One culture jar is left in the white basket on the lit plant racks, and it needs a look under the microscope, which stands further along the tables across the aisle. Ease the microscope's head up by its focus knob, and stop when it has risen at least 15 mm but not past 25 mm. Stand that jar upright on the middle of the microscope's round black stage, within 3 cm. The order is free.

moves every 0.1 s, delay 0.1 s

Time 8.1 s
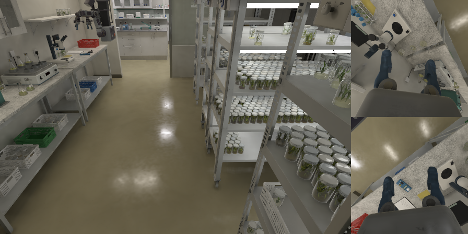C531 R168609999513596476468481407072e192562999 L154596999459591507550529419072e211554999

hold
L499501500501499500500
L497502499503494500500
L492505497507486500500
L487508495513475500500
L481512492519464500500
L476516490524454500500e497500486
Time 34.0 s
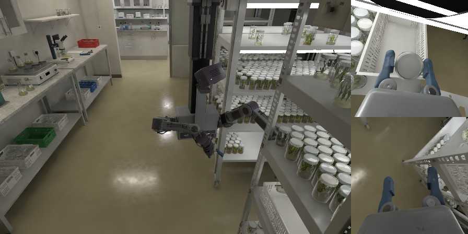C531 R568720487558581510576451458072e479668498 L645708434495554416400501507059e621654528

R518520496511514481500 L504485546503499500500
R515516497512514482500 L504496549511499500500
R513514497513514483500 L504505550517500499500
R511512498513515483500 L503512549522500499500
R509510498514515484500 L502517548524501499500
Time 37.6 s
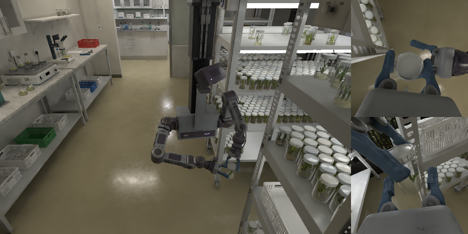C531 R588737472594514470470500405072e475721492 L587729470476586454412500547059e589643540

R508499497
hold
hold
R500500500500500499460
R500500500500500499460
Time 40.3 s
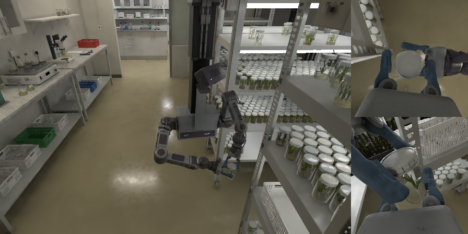C531 R592737470594514470469500405056e479721492 L587729470476585454412500547072e589643540

R500500500 L502492504
R500502500 L504485508
R496502499500501500500 L506478510499502499500
R489502498500502500500 L508472508499504497500e493493520
R475498495500505500500 L508468503498509495500e484497515
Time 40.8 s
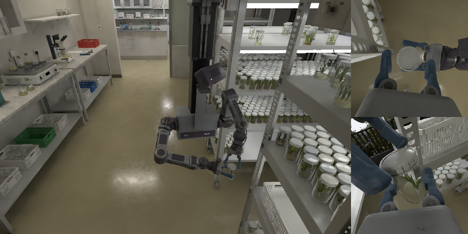C531 R591737470594514469469500405056e479721492 L588724472476585454412501547072e589641544

R459493491500508500500 L506465496496514493500e482501508
R446485488500510500500 L505464490495518491500e488501504
R439477486500512500500 L505464487494520489500e496500502
R441466485500513500500 L506464486494521489500e503499500
R447456484499513500500 L506463485493521489500
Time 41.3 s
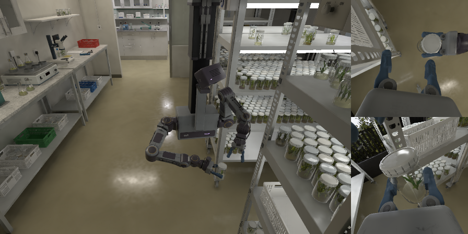C531 R574733466590514458458500409056e465719494 L591710470476585454424513564072e585641548

R454446483499513500500 L506463485493522489500
R459438482500513500500e470463511 L506463484493522488500
R462434483500513500500e477461511 L506464484494521488500
R463432483500514500500e482458511 L506465485494520489500
R464432483500514500500 L505470487494518491500
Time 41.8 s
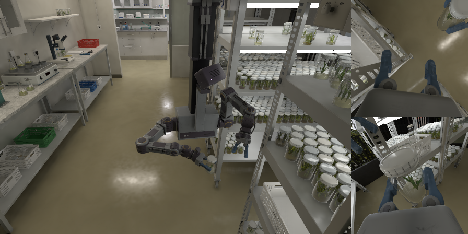C531 R556711460581514444443500418056e451706499 L593696464476585454449530581072e589641547

R464434483500513500500 L504477490495514493500
R468442485500512500500 L502485493497509495500
R475454489500509500500 L501491496498505497500
R483468493500507500500
R491482496
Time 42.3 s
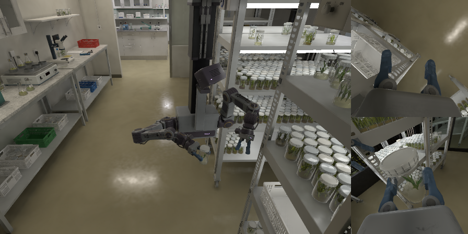C531 R544689454572514432431500428056e446691504 L594688461476585453465538586072e592641545

hold
hold
hold
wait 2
B497497497
B493491492
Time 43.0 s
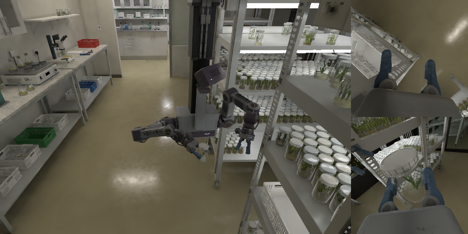C531 R542686453570514430429500429056e446689505 L594688461476585453466538586072e593641545

B487485486
B482479480
B477473475
B473468470
B468464465
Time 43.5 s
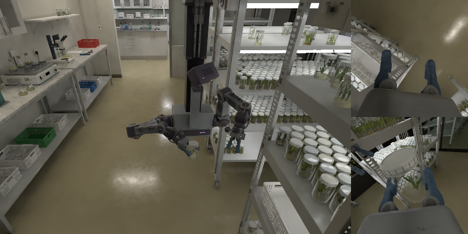C531 R526686460566514426425500434056e433689517 L579688464473585454471538588072e581641548

B464460460
B461456457
B458452454
B455450451
B453448449
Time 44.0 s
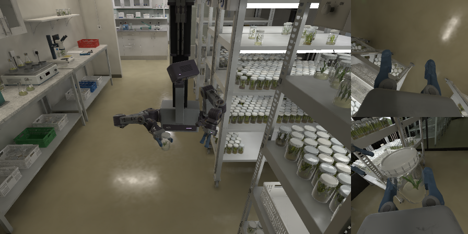C531 R486686481554514417416500446056e402689551 L538688477466585459484538591072e554641560

B452447448
B452447447
B452447447
B452447448
B454448450
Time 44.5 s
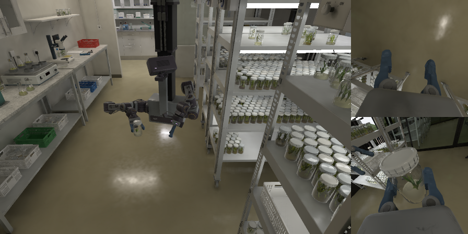C531 R439686517537514408407500463056e371689602 L490688503459585466502538593072e522641581

B456450451
B458453454
B461457457
B465460461
B469464465
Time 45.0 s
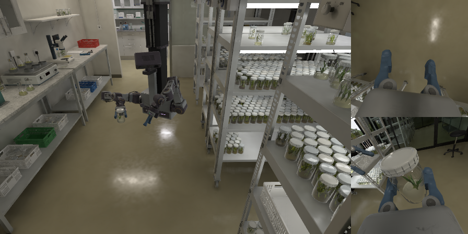C531 R404686557520514403402500480056e352689652 L451688535454585474519538591072e496641606

B473469470
B478474475
B483480481
B488486486
B493492492
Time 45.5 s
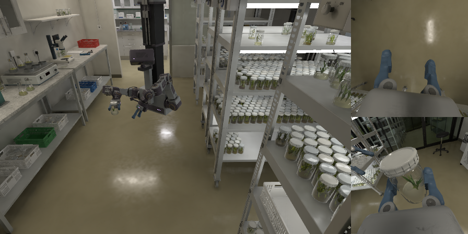C531 R386686584510514401400500490056e344689684 L431688557451585479528538588072e483641622

B498496497
B500494496
B500487490
B499478484
B499470478
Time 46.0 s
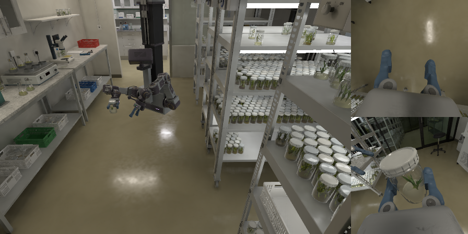C531 R382686589507514401400500493056e342689691 L426688560451585480530538587072e479641626

B499463472
B498456467
B498449462
B497444458
B497439454
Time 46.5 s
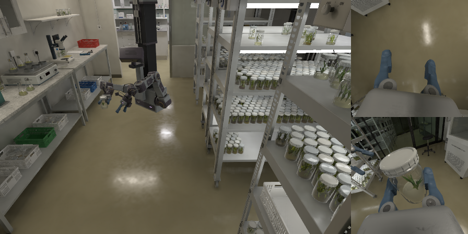C531 R356686611496514401400500504056e327689716 L396688577449585486540538584072e456641636

B497435451
B496432449
B496430448
B496429446
B496428445
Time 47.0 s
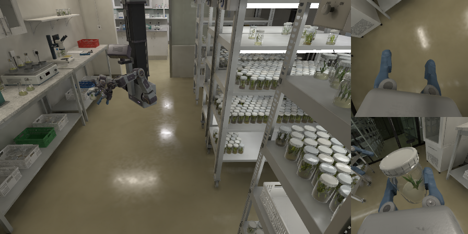C531 R318686653478514403402500522056e309689761 L351688613447585495554538575072e422641659

B496428446
B496429447
B496432448
B496435451
B497439454
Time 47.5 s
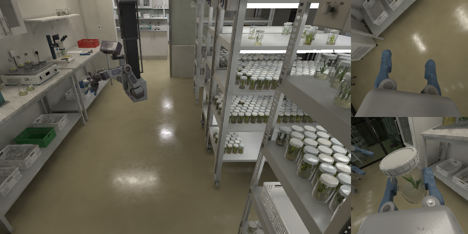C531 R286686706459514410409500541056e300689814 L311688660447585506568538563072e389641691

B497443457
B498449461
B498455466
B499462471
B499469477
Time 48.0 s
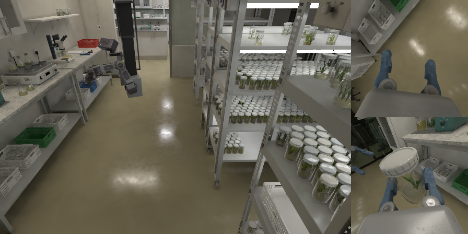C531 R269686750446514417416500555056e299689855 L287688701449585514577538551072e369641720

B500477483
B500484488
B500492494
B501496497
B505494494
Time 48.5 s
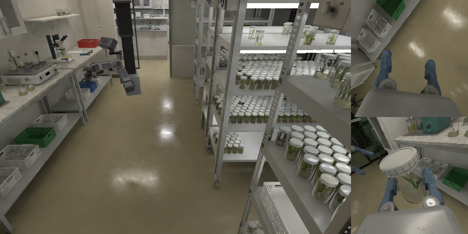C531 R265686768441514420420500559056e301689870 L280688718450585517580538547072e362641732

B511488487
B517481480
B522474475
B526469469
B530464464
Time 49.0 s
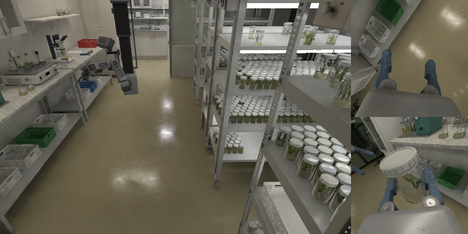C531 R256686779437514424423500564056e297689880 L268688728451585520582538542072e351641738

B533459459
B536455455
B539451452
B542448449
B543446447
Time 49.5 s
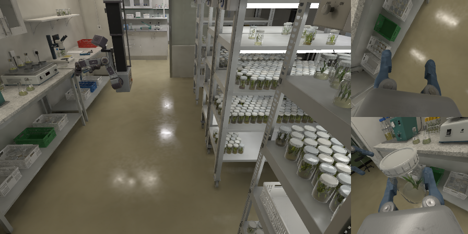C531 R233686816426514434434500575056e290689909 L237688764455585527588538529072e321641761

B544445445
B545444444
B545443444
B544444445
B543446446
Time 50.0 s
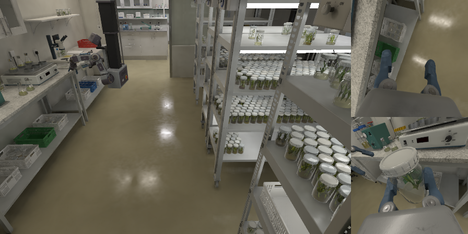C531 R213686869414514451450500587056e287689949 L206688817461585536592538511072e288641797

B542448448
B540451451
B537454455
B534458459
B530463463
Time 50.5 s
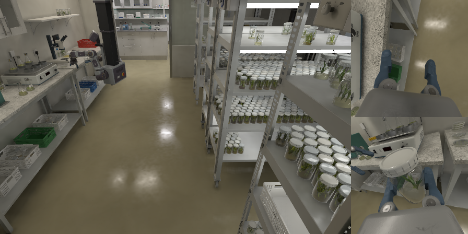C531 R204686921406514468468500595056e292689985 L188688871468585543592538493072e264641836

B526469468
B522474473
B517480479
B512486485
B507492492
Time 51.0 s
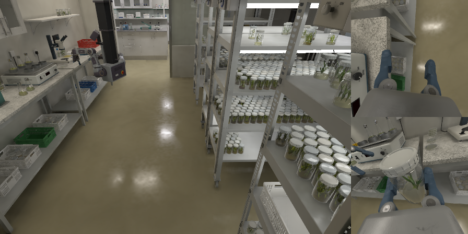C531 R204686953403514479478500598056e298689999 L182688905473585546591538483072e254641861

B504496497
B506497500
B512495501
B519492500
B527489500
